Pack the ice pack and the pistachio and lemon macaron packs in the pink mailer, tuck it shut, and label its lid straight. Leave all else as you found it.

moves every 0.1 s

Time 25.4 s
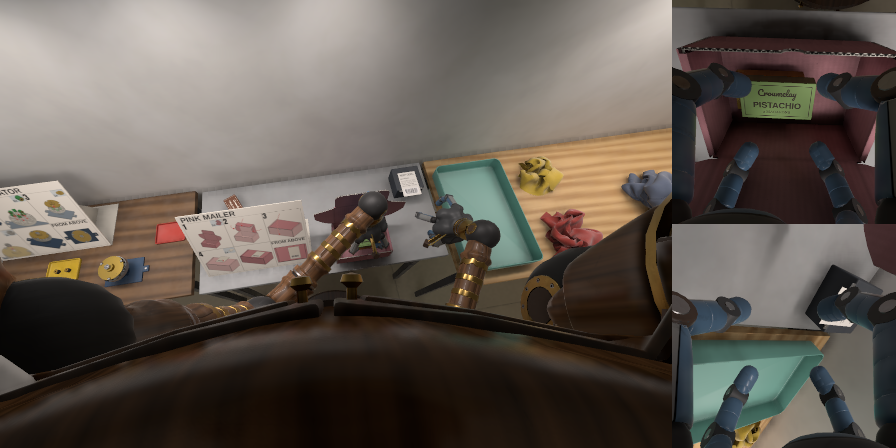C568 R592725344492585552522450584092t500444679i556500679m500556679r444500679e554664212 L525733329502600503444504417092t500556679i555500679m500444679r445500679e450669253

L464477472506488495500
L457486472507487494500
L454492473507487493500e437495463
L454495473507489493500e444490453
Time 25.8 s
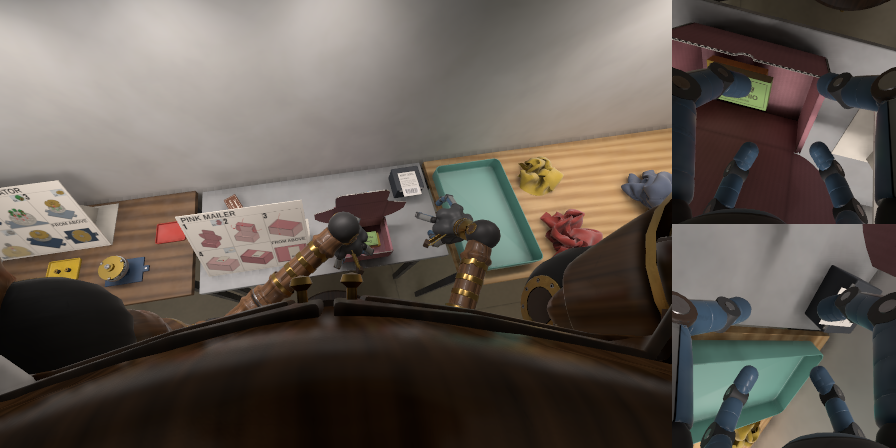C568 R593725344492585552522450584092t500444679i556500679m500556679r444500679e555664213 L509725319510598516462518409092t500556679i555500679m500444679r445500679e424669240

L456497474508490492500e451485443
L457498475508490491500e454479441
L458498476508490491500
L458498478508490491500
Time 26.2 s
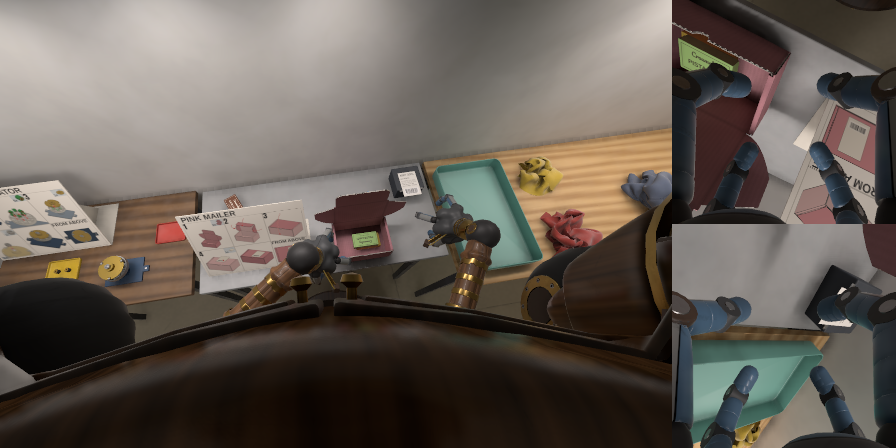C568 R593725344492585552522450584092t500444679i556500679m500556679r444500679e555664213 L490724309519594529480533408092t500556679i555500679m500444679r445500679e402660216

L462498481507492492500
L469498485505494494500
L481499490503496496500
L493500496
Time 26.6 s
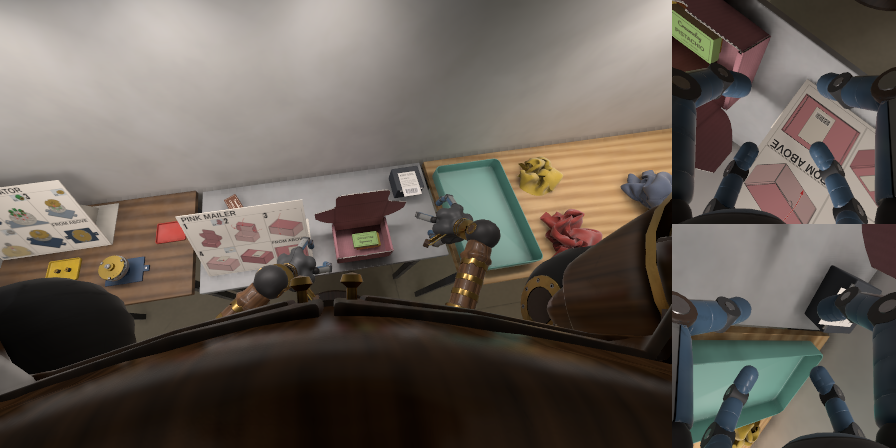C568 R593724345493585552522450584092t500444679i556500679m500556679r444500679e555664213 L477723303524589538493541409092t500556679i555500679m500444679r445500679e390649200

hold
hold
hold
hold
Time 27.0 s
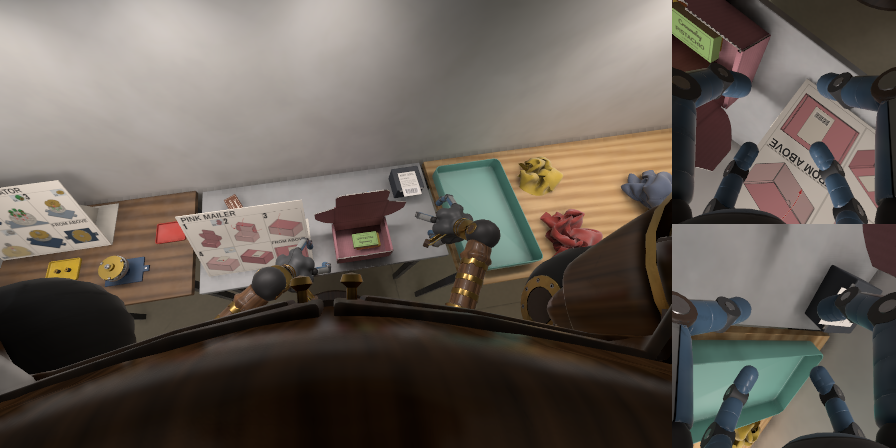C568 R593725344493585552522450584092t500444679i556500679m500556679r444500679e555664213 L477723303524589538493541409092t500556679i555500679m500444679r445500679e390648199

hold
hold
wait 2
R500495499e500495500 L500496500e498495502
R500488499e500488500 L500488500e498488502
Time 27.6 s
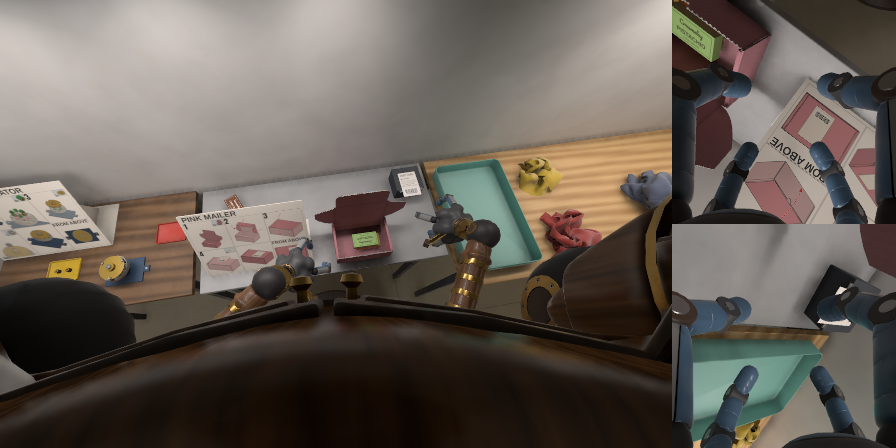C568 R593724344493585552522450584092t500444679i556500679m500556679r444500679e555664213 L477723303524589539493541409092t500556679i555500679m500444679r445500679e389649200

R500482500e500482500 L500481499e499482500
R500477500e500480500 L500477499e500480499
R501475499e500480500 L500476499e500479499
R501477499e500480500 L501477500e500480500
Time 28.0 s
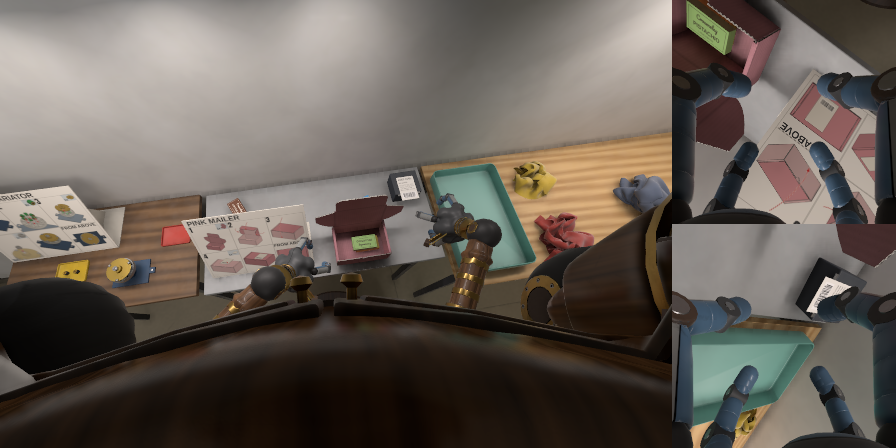C568 R593723344493585552522450584092t500444679i556500679m500556679r444500679e555665213 L476722303524589538493541409092t500556679i555500679m500444679r445500679e389649200

R500479500e500480500 L501479500e500480500
R500479500e500480500 L500479500e500480500
R500481499e500480500 L500481499e500480500
R500482499e500480499 L500481499e500480500
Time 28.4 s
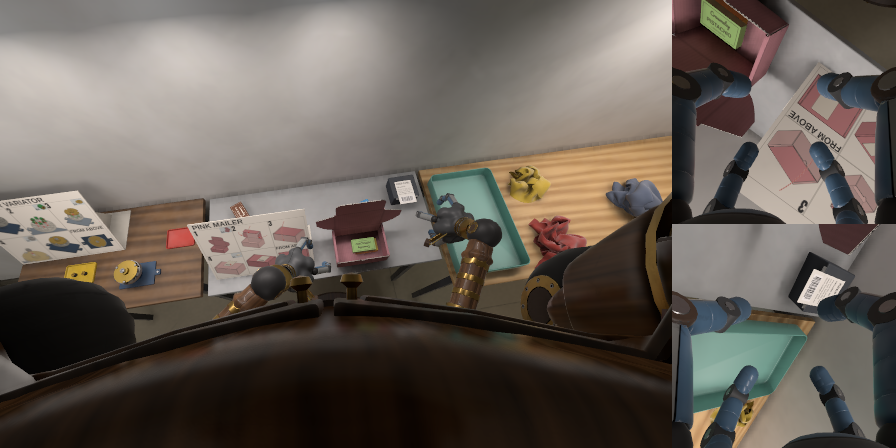C568 R593723344493585552522450584092t500444679i556500679m500556679r444500679e555665213 L477722303524589538493541409092t500556679i555500679m500444679r445500679e389649200

R500480500e500480500 L500480499e500480500
R500480500e500480500 L500480500e500480500
R500484499e500480500 L500484500e500480500
R500491499e500485499 L500491500e500485501
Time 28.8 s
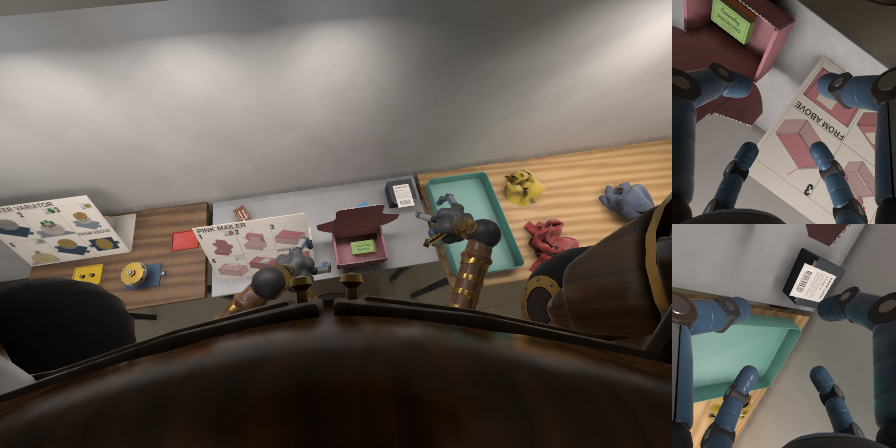C568 R593724344493585552522450584092t500444679i556500679m500556679r444500679e555665213 L477723303524589539493541409092t500556679i555500679m500444679r445500679e389649200

hold
hold
hold
L500499499
hold
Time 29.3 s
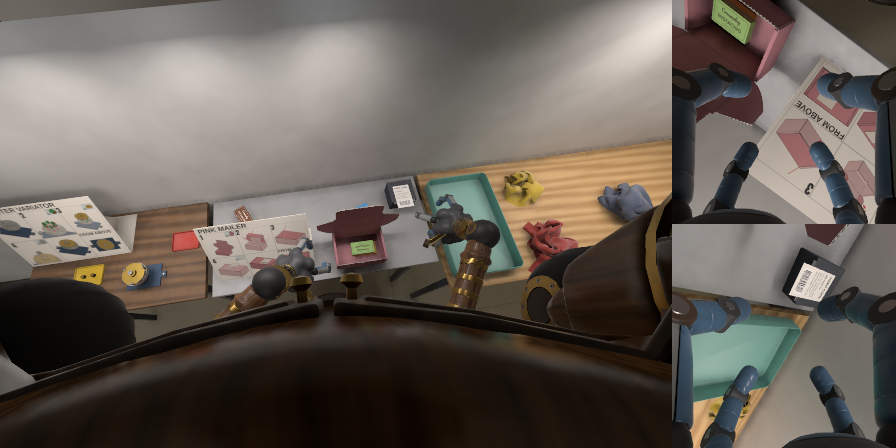C568 R593725344493585552522450584092t500444679i556500679m500556679r444500679e555664213 L476723303524589538493541409092t500556679i555500679m500444679r445500679e389648200

R498499505500501499500t500494500i505500500m500505500r494500500
R494499514499501498500t500489500i511500500m500511500r489500500
R487498525498501497500
R480497536497502496500
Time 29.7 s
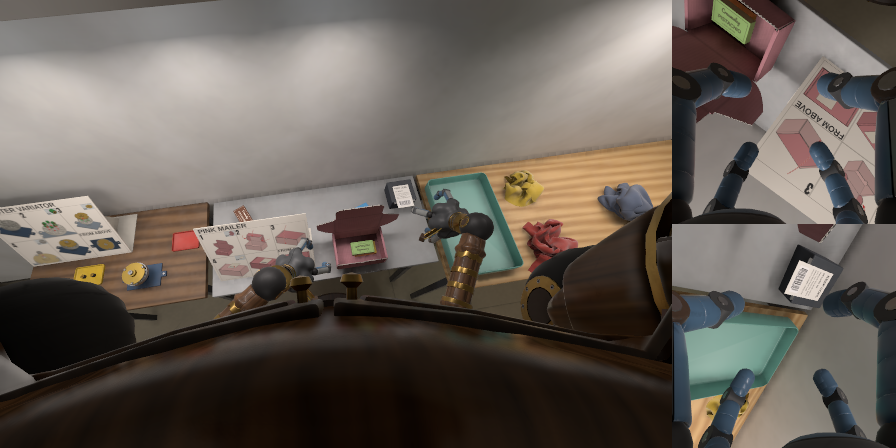C568 R590724351495586551522451584109t500435679i564500679m500564679r436500679e556665218 L476723303524589539493541409092t500556679i555500679m500444679r445500679e389648200

R475497543497502495500
R473497543498502496500
R472499541500502497500
R470501540501502498500
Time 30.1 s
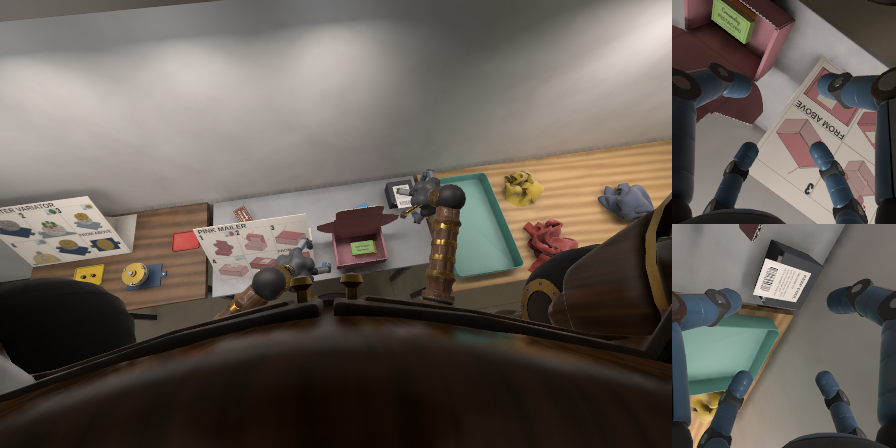C568 R579724369502587549522452585113t500434679i567500679m500567679r434500679e558669233 L477724302524589538493541409092t500556679i555500679m500444679r445500679e389648199

R469506538
R469511535501501501500
R468517531500501504500
R467522526498501506500
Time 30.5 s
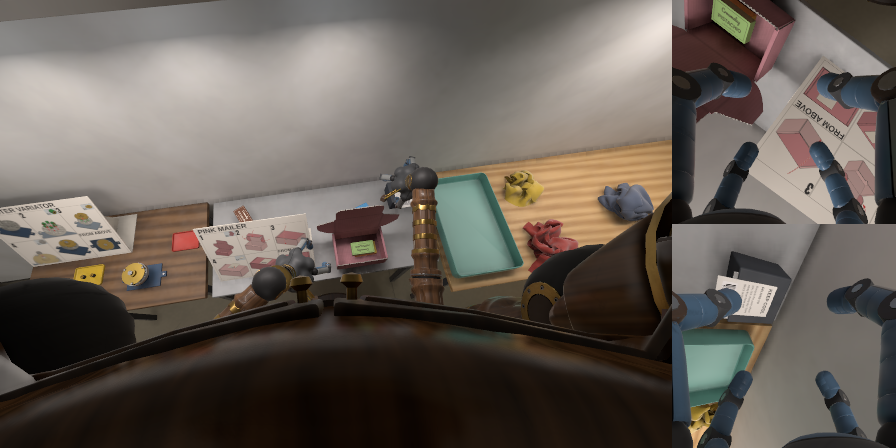C568 R565729386502587549525452584113t500434679i567500679m500567679r434500679e559670248 L477723303524589538493541409092t500556679i555500679m500444679r445500679e390648200

R466527517494501506500
R465531507489500504500
R466534499486500502500
R468536494486501501500
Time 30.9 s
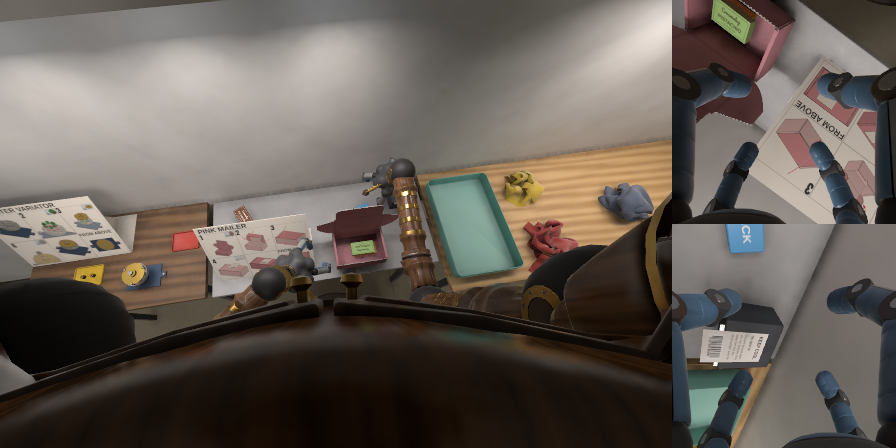C568 R549744391498594535528467590113t500434679i567500679m500567679r434500679e559670262 L477723302524589538493541409092t500556679i555500679m500444679r445500679e389648199

R471538491486501500500
R472539489486500500500
R474539488486500500500
R476540487486501499500
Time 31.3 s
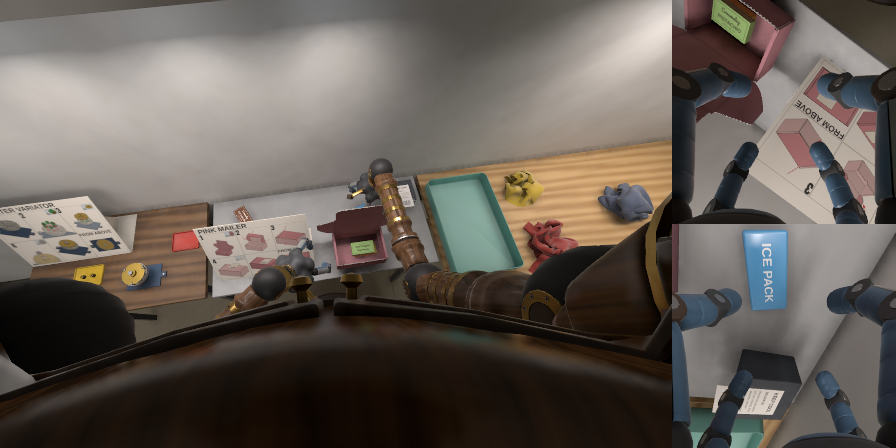C568 R536762386499599514529487595113t500434679i567500679m500567679r434500679e557667277 L477723302524589538493541409092t500556679i555500679m500444679r445500679e390648199

R480535488489501499500
R486525491492500500500
R492514494495500500500
R497505497
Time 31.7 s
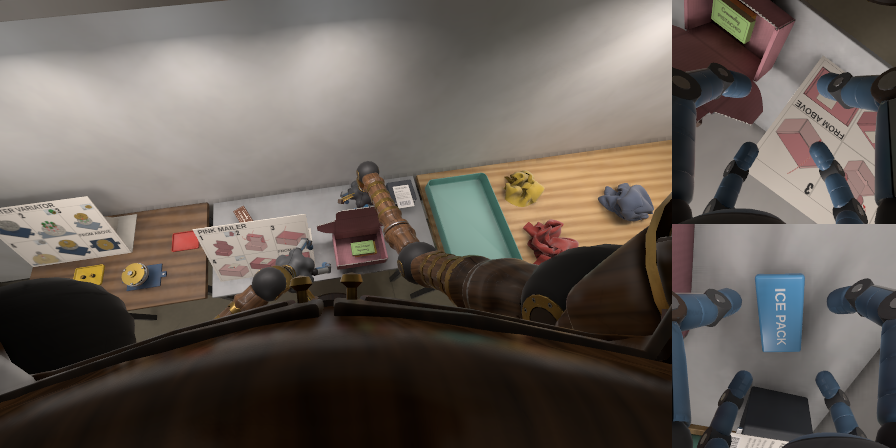C568 R530774381501600501530499595113t500434679i567500679m500567679r434500679e554664288 L477723302524589538493541409092t500556679i555500679m500444679r445500679e390648199

hold
hold
hold
hold
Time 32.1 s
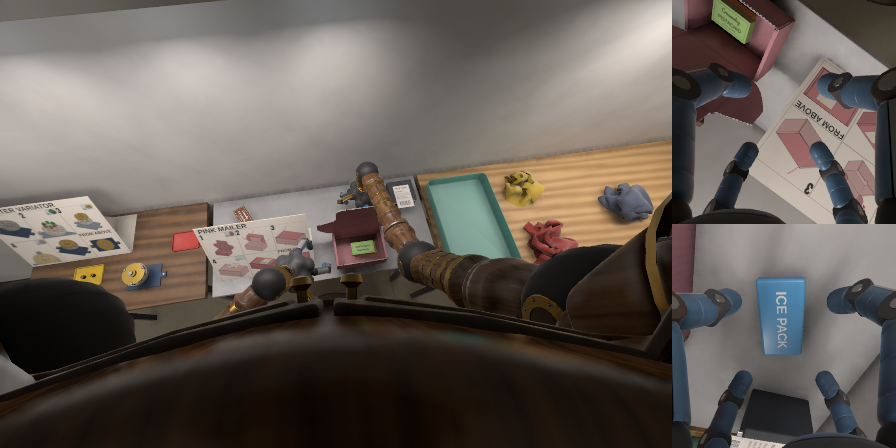C568 R529775381500600500530500595113t500434679i567500679m500567679r434500679e553664288 L477723302524589538493541409092t500556679i555500679m500444679r445500679e389648199

R501504499
R501510499500499501500
R501516498
R502520498
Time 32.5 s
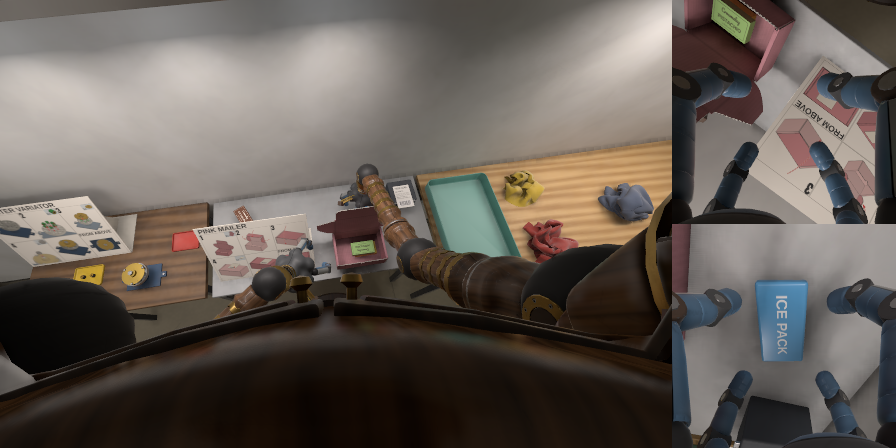C568 R530779381500600500530500596113t500434679i567500679m500567679r434500679e553663291 L477723302524589538493541409092t500556679i555500679m500444679r445500679e390648199

R501521498500500500500
R501518499
R501512499
R501507499
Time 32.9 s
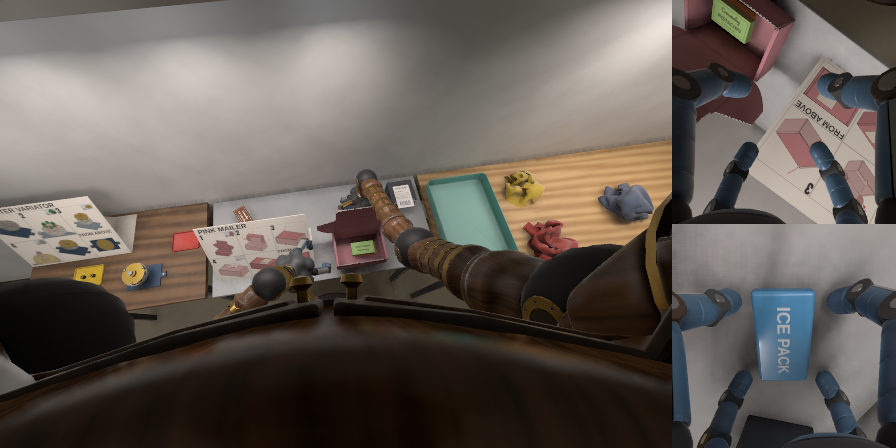C568 R530788381500600500529500596113t500434679i567500679m500567679r434500679e552660296 L477723302524589538493541409092t500556679i555500679m500444679r445500679e390648199

R500503499
hold
hold
hold
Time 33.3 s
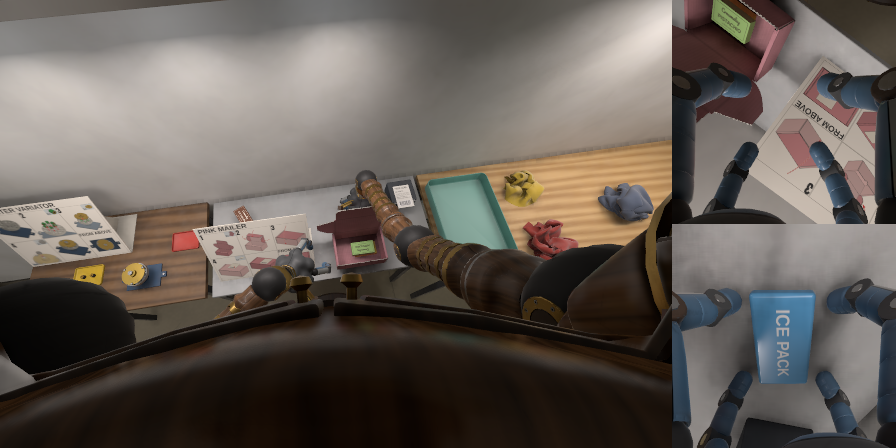C568 R530789381500600500530500596114t500434679i567500679m500567679r433500679e551660297 L477723302524589538493541409092t500556679i555500679m500444679r445500679e390648199

Rt500503500i497500500m500497500r503500500
Rt500508500i492500500m500492500r508500500
Rt500512500i488500500m500488500r512500500
Rt500512500i488500500m500488500r512500500
Rt500512500i488500500m500488500r512500500
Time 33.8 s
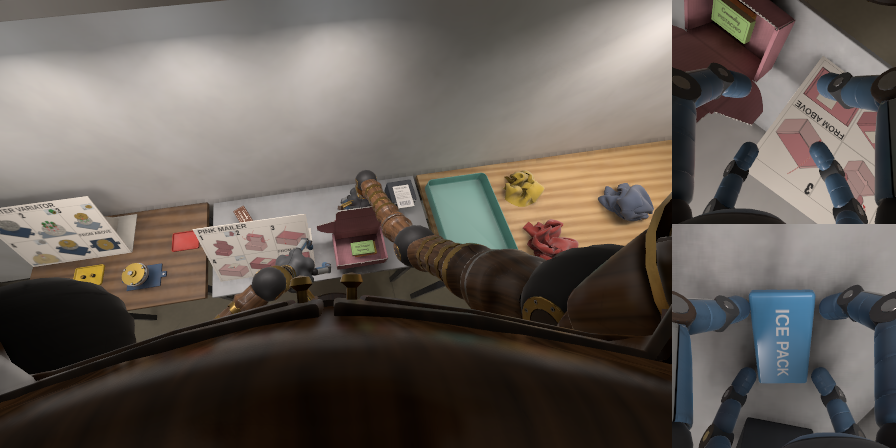C568 R530789381500600500530500596093t500445679i556500679m500557679r442500679e551660297 L477723302524589538493541409092t500556679i555500679m500444679r445500679e390648199

Rt500510500i488500500m500488500r512500500
Rt500501500i498499500m500498500r502500500
Rt500505497i492498497m500493497r507501497
Rt500510496i485498495m500486495r513501495
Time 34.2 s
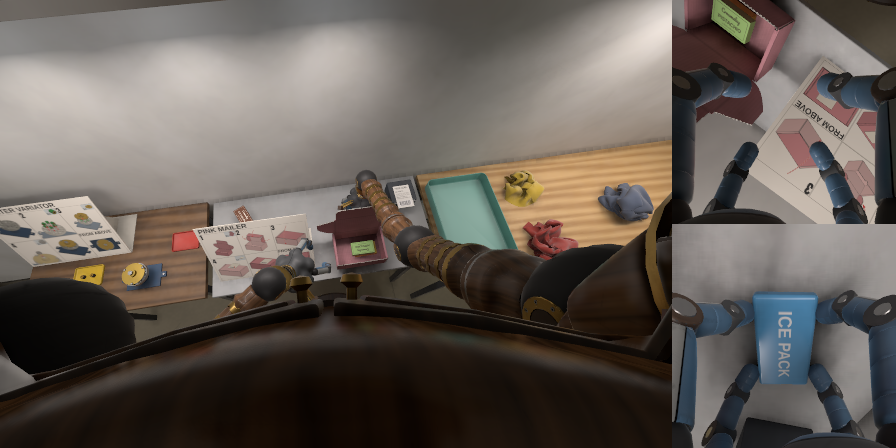C568 R530788381500600500529500596083t500449679i552501679m500552679r448499679e551660297 L477723302524589538493541409092t500556679i555500679m500444679r445500679e390648199

Rt500512496i482498494m499484495r516501495
R501500499i483497495m498486496
Rr512504497
Ri484495495m496488497
Ri484494495
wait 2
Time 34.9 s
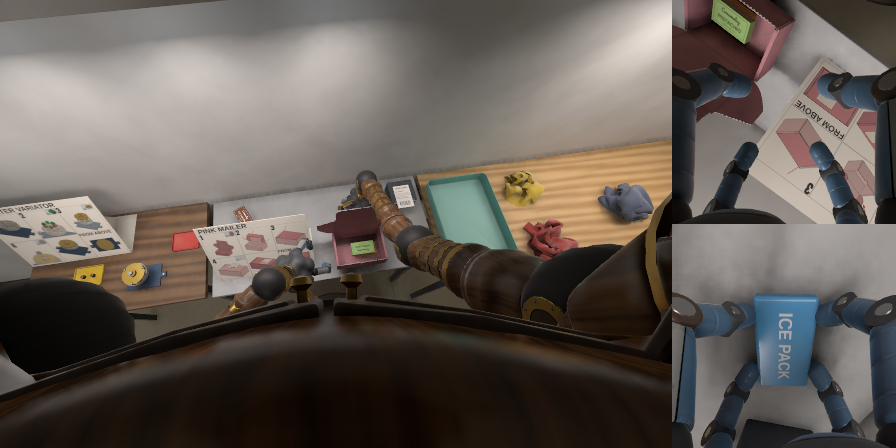C568 R530789381500600500530500596078t500451678i551502678m502549678r451498677e552660297 L477723302524589538493541409092t500556679i555500679m500444679r445500679e390648199

R501498499i484493495r512506497
R501492499
R501484499i484492495m495488497
R500474500
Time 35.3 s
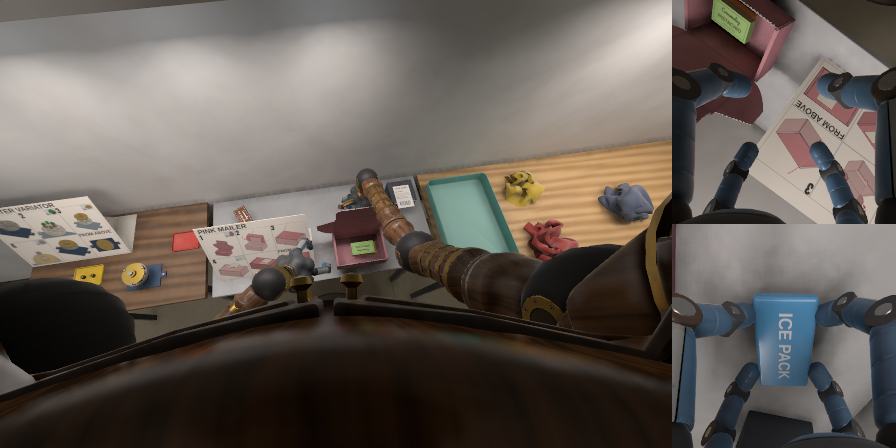C568 R530784381500600500530500596078t500451678i551502678m502549678r450498677e552661294 L477723302524589538493541409092t500556679i555500679m500444679r445500679e390648199

R500464501
R499455504502501501500i484491495m494488496r512506497
R498450507504502501500
R499447507505502501500
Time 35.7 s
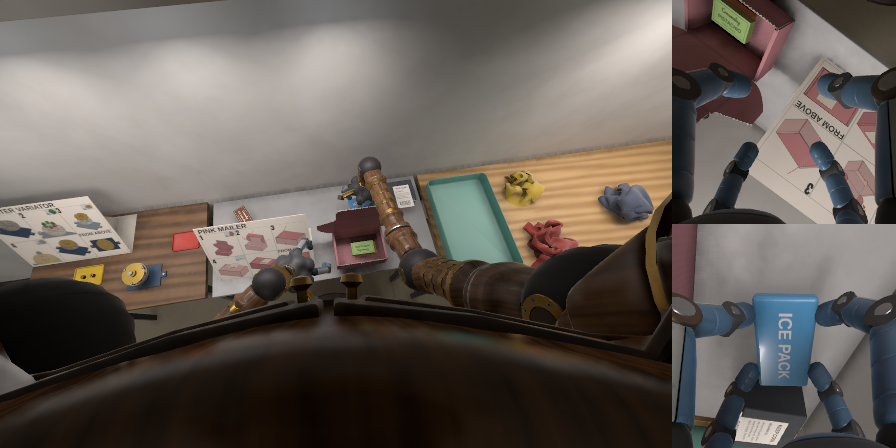C568 R529763384498600505531496595078t500451678i551502678m502549678r450498678e554665284 L477723302524589538493541409092t500556679i555500679m500444679r445500679e389648199

R499447506505503501500i484490495r512507497
R499447503505503502500
R500446500506503502500
R500447496508504503500
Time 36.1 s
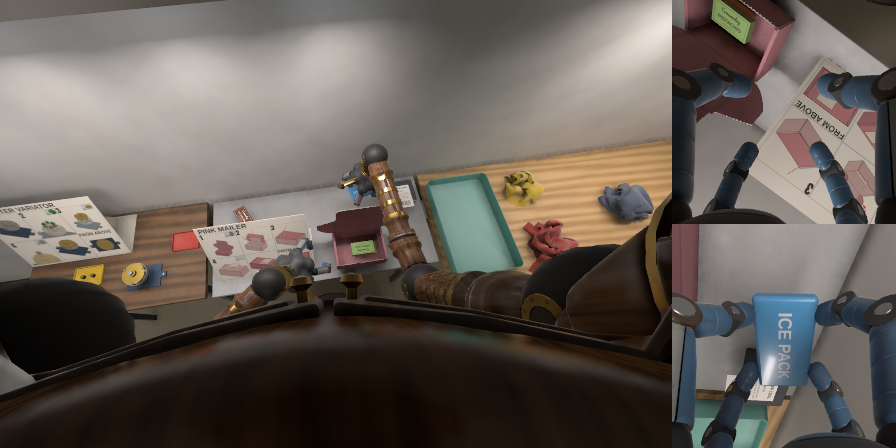C568 R529739385496599515536487592078t500451678i551501678m502549678r450498678e556668274 L477723302524589538493541409092t500556679i555500679m500444679r445500679e390648199

R500447492509504504500i484489495m493489497r512508497
R501448486510504505500
R502450482511504505500
R503453475513504506500
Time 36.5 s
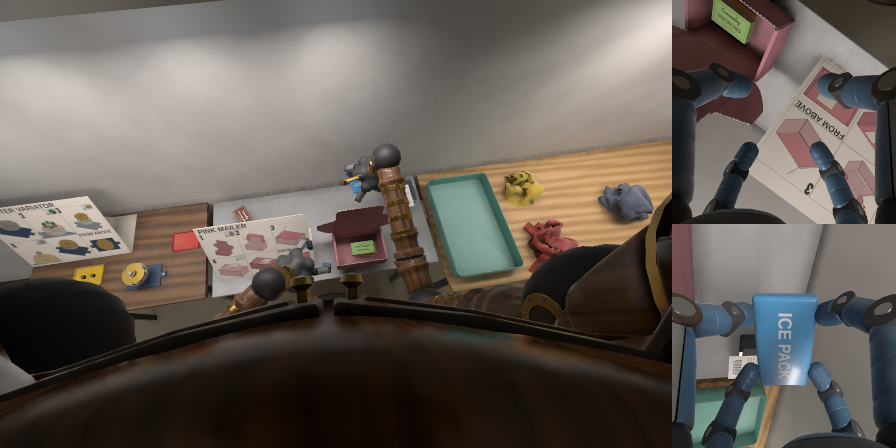C568 R529716379490594532543475587078t500451678i551501678m502549678r450498678e557670259 L477723302524589538493541409092t500556679i555500679m500444679r445500679e389648199

R503458468514505507500
R504468462514506507500m492488496r512508496
R504476458513506506500
R504486454511506506500
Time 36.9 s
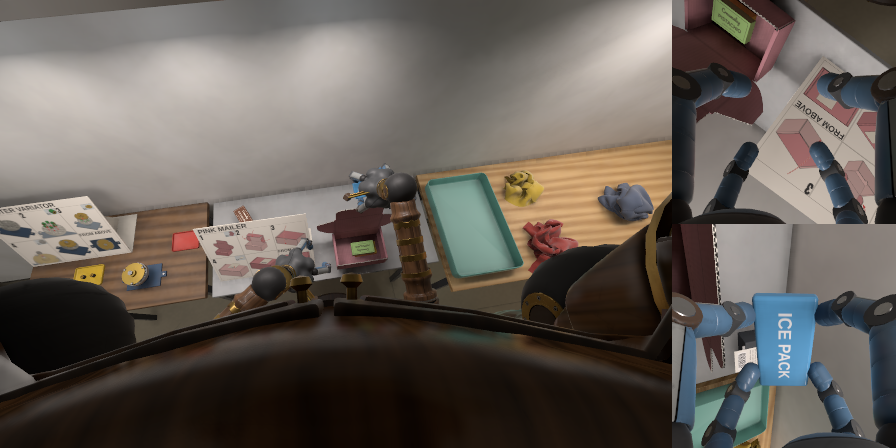C568 R530703363485585551554464576078t500451678i551501678m502549678r451498678e560669231 L477723302524589538493541409092t500556679i555500679m500444679r445500679e389648200

R504497451508505505500e511481429
R504509451504505503500m491489496r512509496e515480439
R505520452499504501500e511480451
R504530458493503500500e505485468
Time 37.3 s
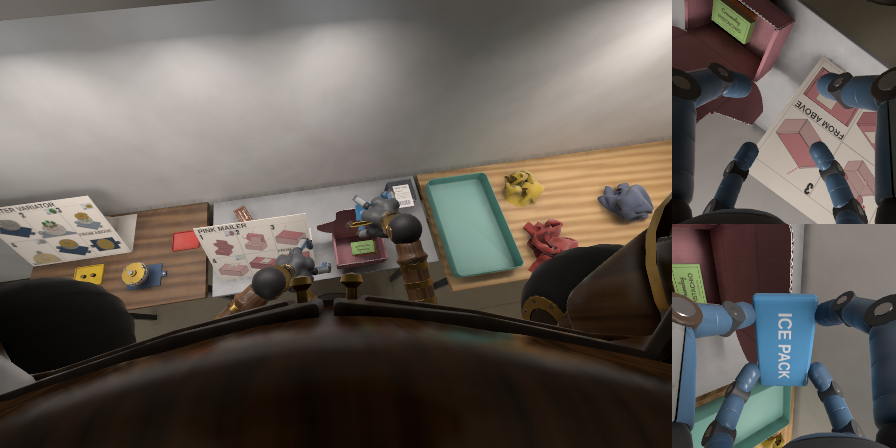C568 R531708342485583554560464572078t500451678i551501678m502549677r450498678e564660205 L477723303524589539493541409092t500556679i555500679m500444679r445500679e389649200

R502538466489502499500
R501544474486501497500
R500548482484501497500
R498550490483500496500t501510497m490489497r512510497
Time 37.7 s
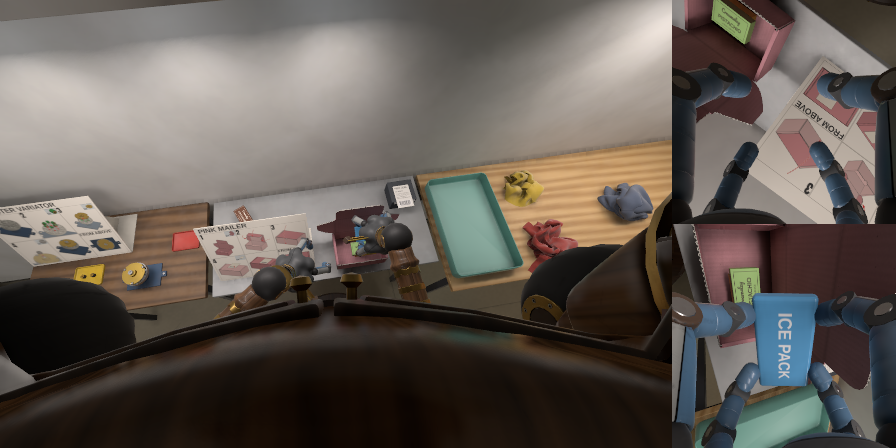C568 R532729331489593535560478576079t500451678i551501678m502549677r450498678e564660203 L477723303524589539493541409092t500556679i555500679m500444679r445500679e390648200

R498551495482500495500
R498552500481500495500
R497552505482500495500
R497543507485500496500
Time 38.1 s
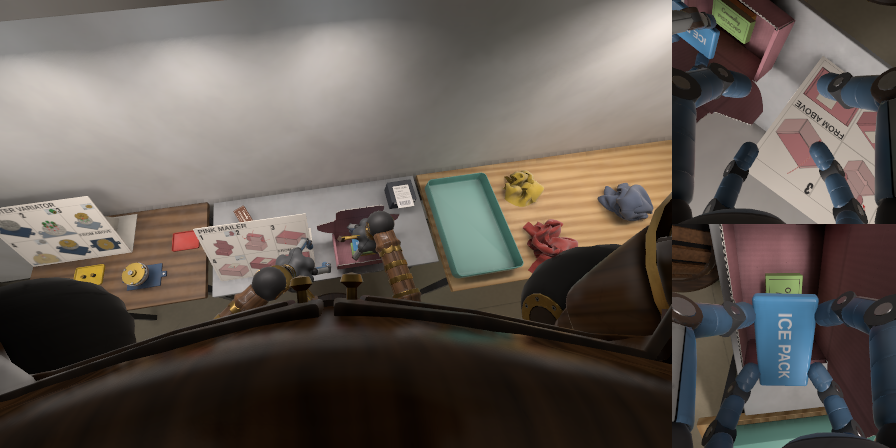C568 R530753330497600509559495580079t500451678i551501678m502549678r450499678e560667222 L477723303524589538493541409092t500556679i555500679m500444679r445500679e390648200

R498531505488500497500
R499518503493500498500
R500506500497500499500
R500500498t501510497m489488496r512510496
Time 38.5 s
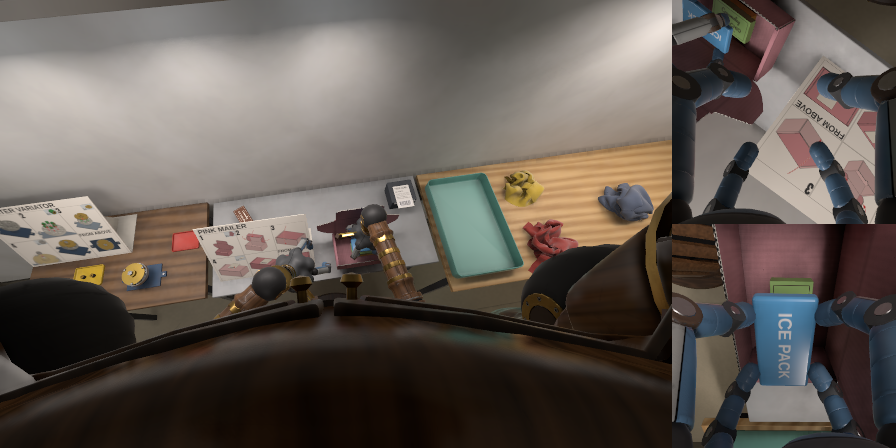C568 R530760331500600499559501580079t500451678i551501678m502549678r450499678e559669233 L477724302524589538493541409092t500556679i555500679m500444679r445500679e390648199

hold
hold
R500503501
R499508502
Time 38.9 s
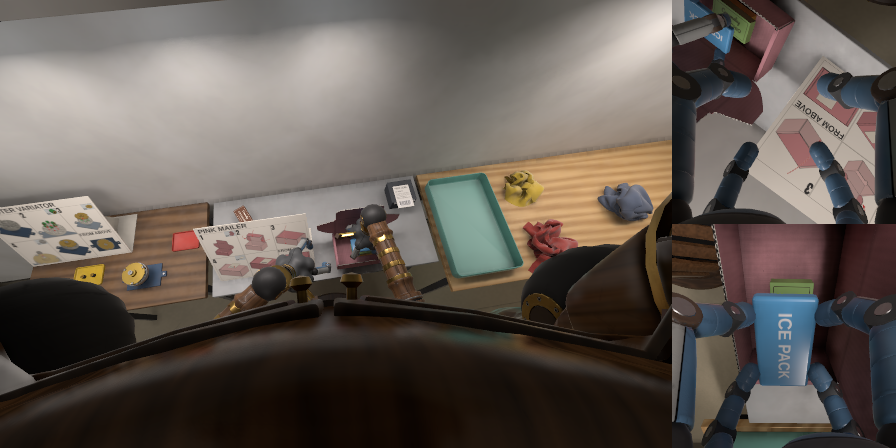C568 R530761332500600499559501581079t500451678i551501678m502549678r450499678e559669234 L477724303524589538493541409092t500556679i555500679m500444679r445500679e390648200

R499513502501500500500
R499517502
R500518502
R501516501
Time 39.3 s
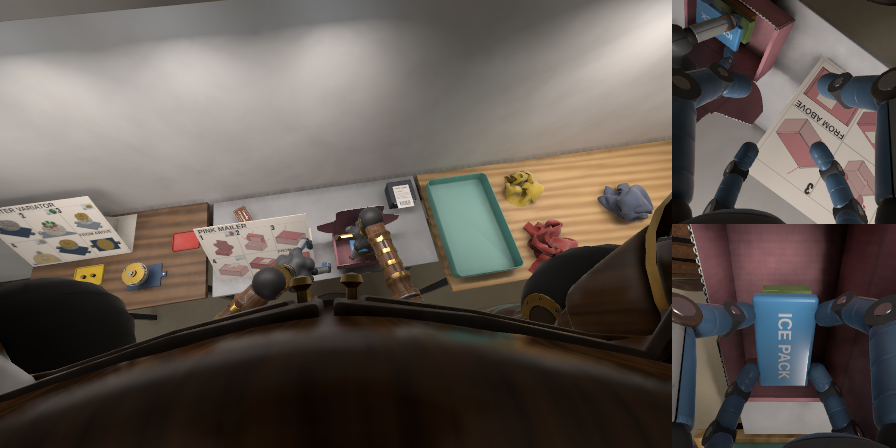C568 R529769333500600500559500581079t500451678i551501678m502549678r450499678e559670237 L477724303524589538493541409092t500556679i555500679m500444679r445500679e390648200

R501514500
R501513500
R501511500
R501509500
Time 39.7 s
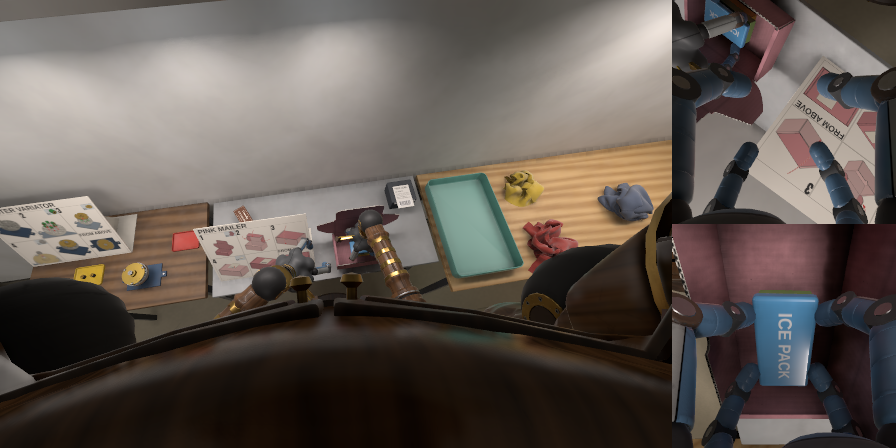C568 R529775333500600500559500581079t500451678i551501678m502549678r450499678e558670239 L477724303524589538493541409092t500556679i555500679m500444679r445500679e390648200

R501505499
R501501499
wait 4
R501499499
hold
hold
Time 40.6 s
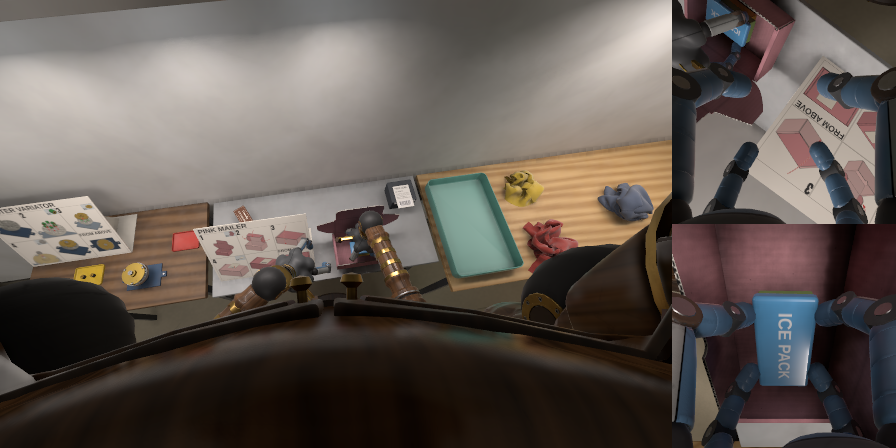C568 R530776333500600500559500581079t500451678i551501678m502549678r450499678e558670240 L477724303524589538493541409092t500556679i555500679m500444679r445500679e390648200

Rt501510497i485492496m492488497r512508496
Rt500505499i493496499m496495499r506504499
Rt500499500i500499500m499500500r500500501
Ri501499500m500501500r499500500
Rt500498500i501499500m499502500r498501500
Rt500498500i502499500m499502500r498501500
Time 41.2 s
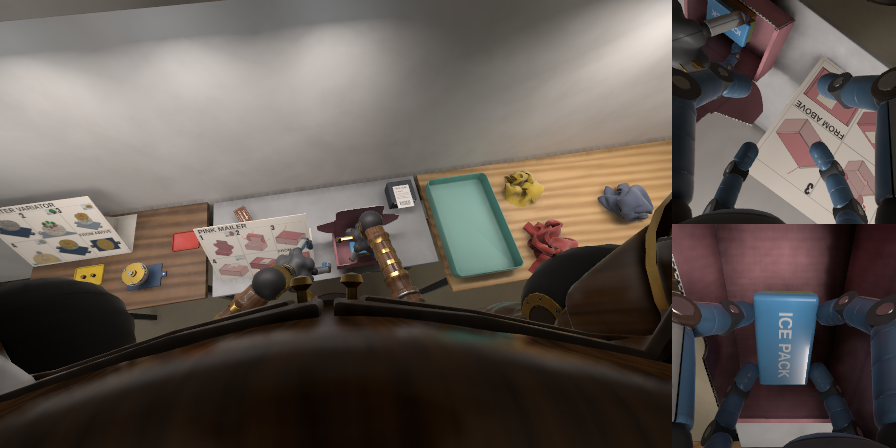C568 R530776333500600500559500581082t500449678i553502678m502551678r449497678e558670240 L477724303524589538493541409092t500556679i555500679m500444679r445500679e390648200

Rt500497500i503499500m499503500r496501500
Rt500494500i506498500m499506500r494502500
Rm499505500
Ri502499500
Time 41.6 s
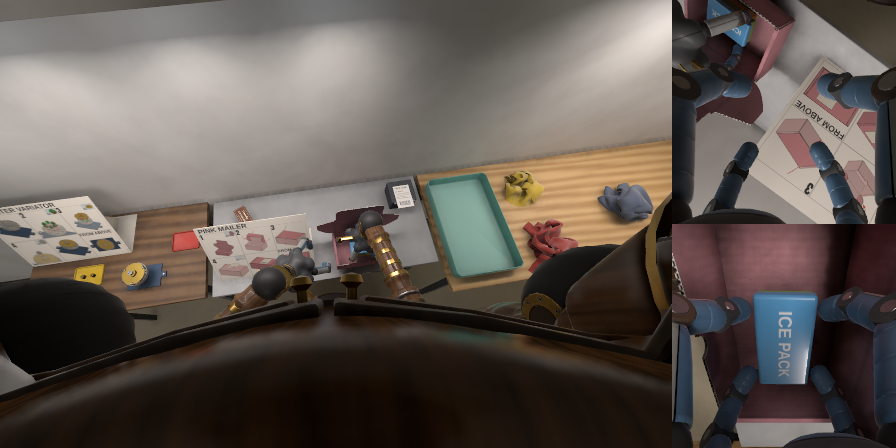C568 R530776333500600500559500581093t500443679i558501678m501556678r443499679e558670240 L477724303524589538493541409092t500556679i555500679m500444679r445500679e390648200

hold
R501494498m499501500
R500486497
R500475495501500501500
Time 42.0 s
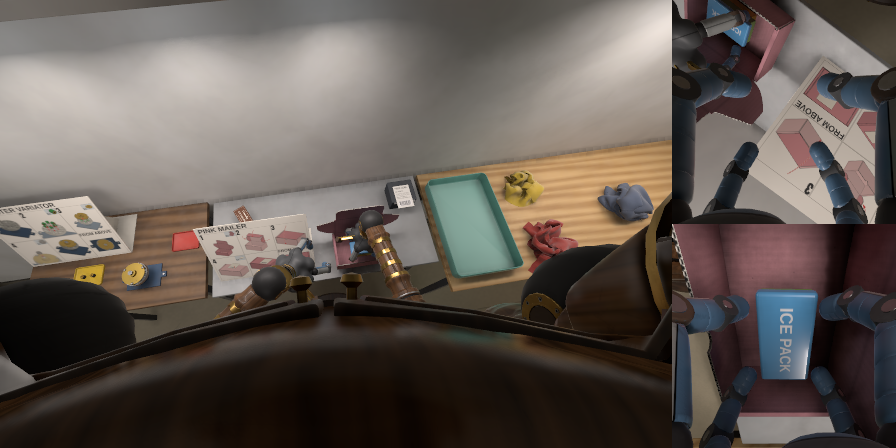C568 R530773333500600500559500580096t500442679i558501678m500557678r442500679e559670238 L477724303524589538493541409092t500556679i555500679m500444679r445500679e390648200

R501464492501500502500
R505459488503499506500
R511458485506497512500
R521459486508495515500
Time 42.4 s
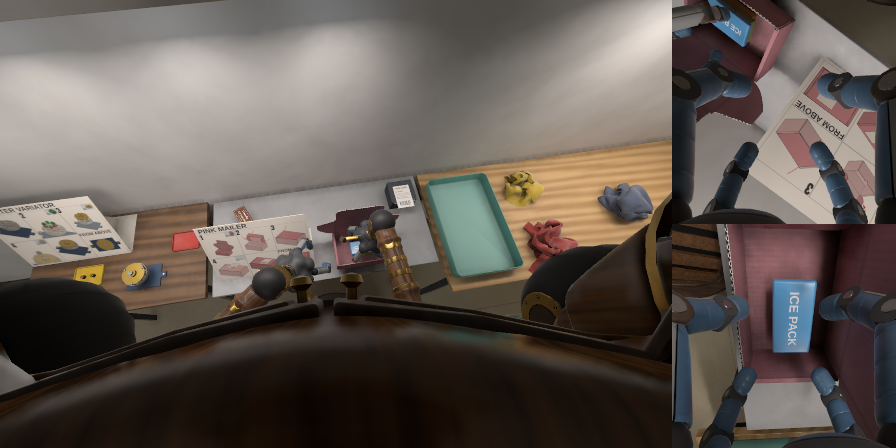C568 R531756328489599506557501582096t500442679i558500678m500558678r442500679e560667224 L477724302524589538493541409092t500556679i555500679m500444679r445500679e390648199

R529461489509495516500
R536464493509495516500
R542467496509496516500
R545469499510496516500
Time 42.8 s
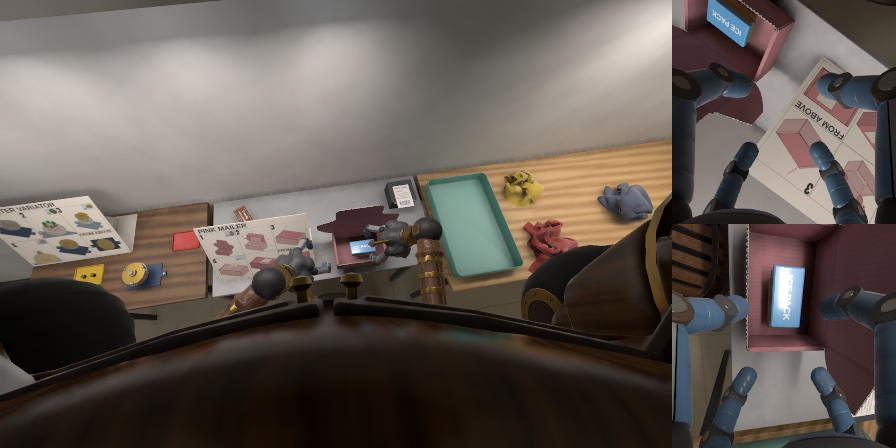C568 R545739325465592518551503586096t500442679i558500678m500558678r442500678e561663210 L477723303524589539493541409092t500556679i555500679m500444679r445500679e389648200

R545470500510496516500
R539475499509497513500e504500500
R529481499507497510500
R517489499504498506500
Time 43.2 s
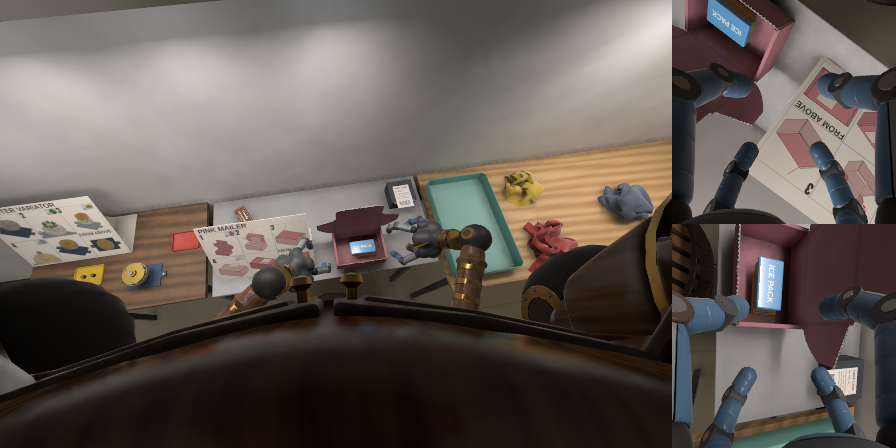C568 R561727325447580527545500589096t500442679i558500678m500558678r442500678e562662209 L476723303524589538493541409092t500556679i555500679m500444679r445500679e389648200

R507496499502500503500
hold
hold
hold
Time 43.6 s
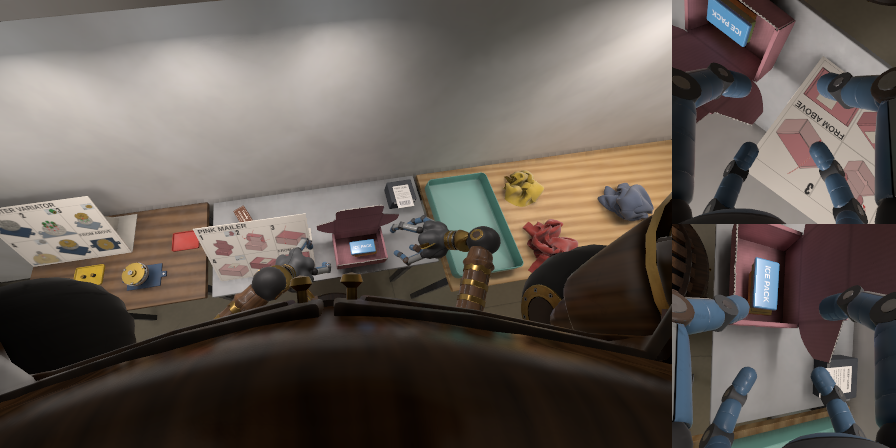C568 R562726325445578528545500589096t500442679i558500678m500558678r442500678e562662209 L477723303524589538493541409092t500556679i555500679m500444679r445500679e389648200

hold
hold
R500500500
hold
R500500500
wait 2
B499500500
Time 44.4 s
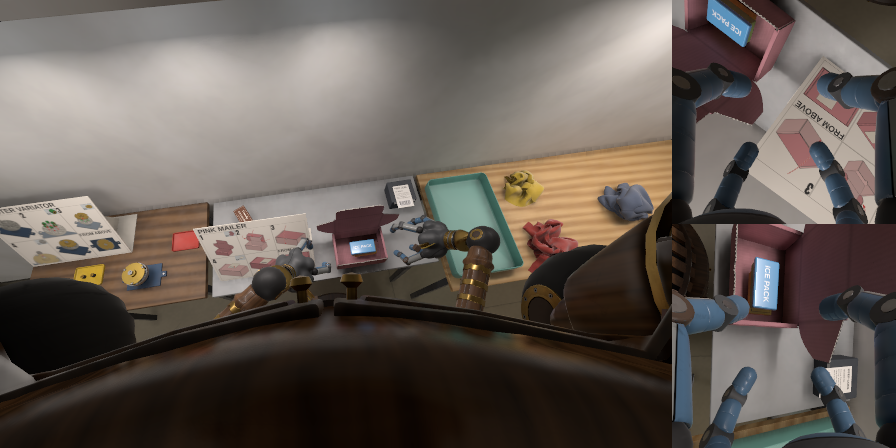C568 R562726325445578528545500589096t500442679i558500678m500558678r442500678e562662210 L476723303524589538493541409092t500556679i555500679m500444679r445500679e389648200

B494497500
B485491501
B475485501
L504498495 B465481501
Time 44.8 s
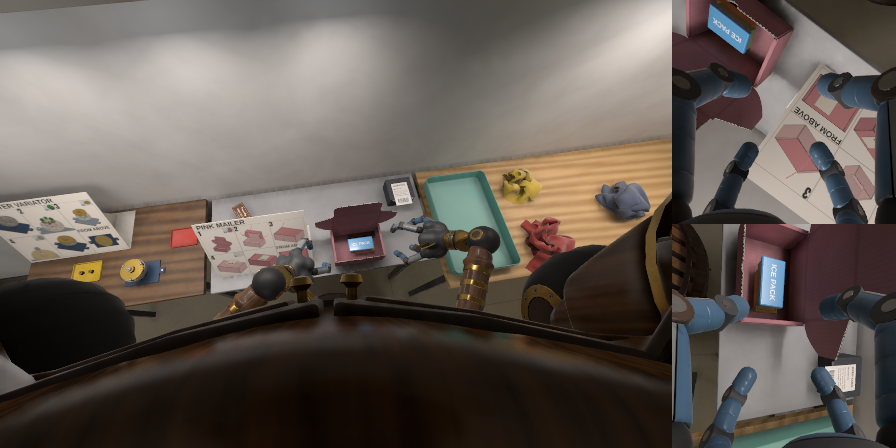C568 R563726324445579528545500589096t500442679i558500678m500558678r442500678e563662207 L477724301525589538493541409092t500556679i555500679m500444679r445500679e391648197

B457477502
B451473502
R501500499500500500500 B447470502
B446469502
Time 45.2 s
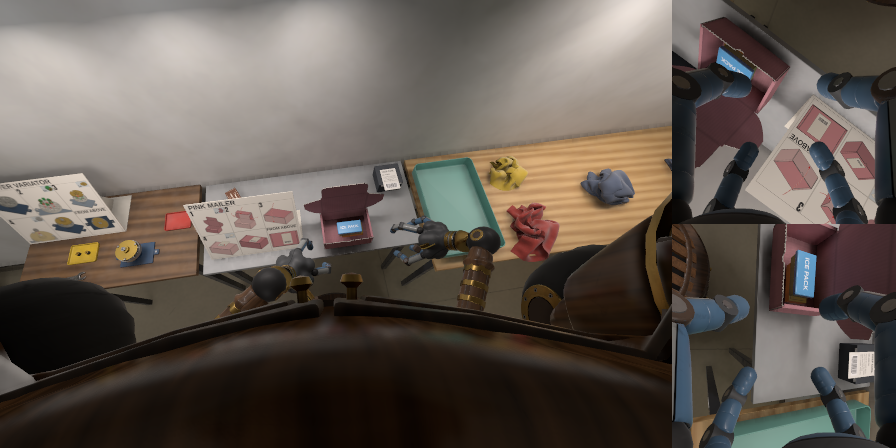C568 R563726325445579528545500589096t500442679i558500678m500558678r442500678e562662209 L477723302524589539493541409092t500556679i555500679m500444679r445500679e389648200

B446470503
B447471503
B450472502
B456475501
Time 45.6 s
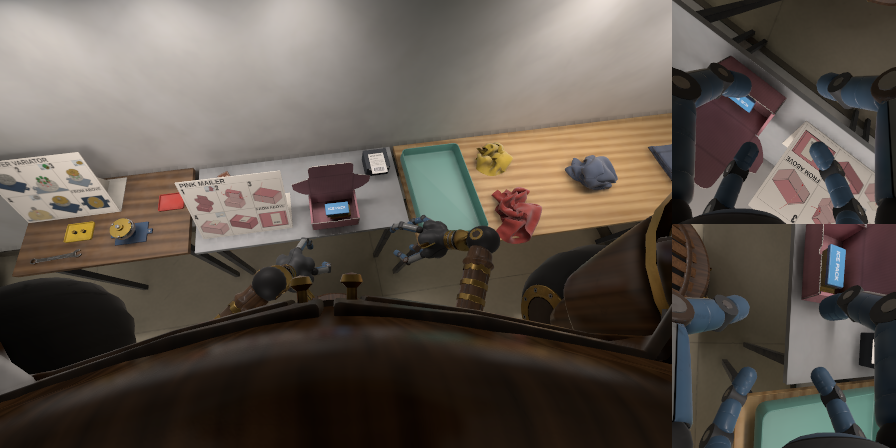C568 R562726325445579528545500589096t500442679i558500678m500558678r442500678e561662210 L476723303524589539493541409092t500556679i555500679m500444679r445500679e389649200

B463480501
B471484502
B481489501
B491495500
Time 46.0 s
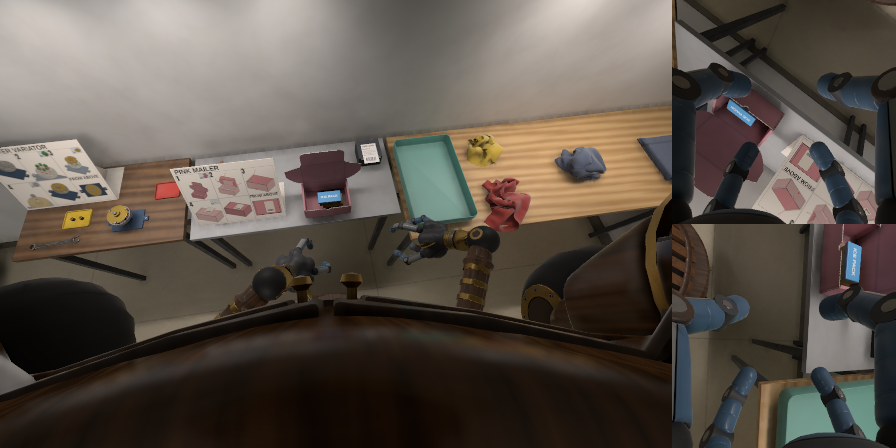C568 R562726326445578529545500589096t500442679i558500678m500558678r442500678e561663212 L476723304524589539493542409092t500556679i555500679m500444679r445500679e388649202

hold
hold
hold
hold
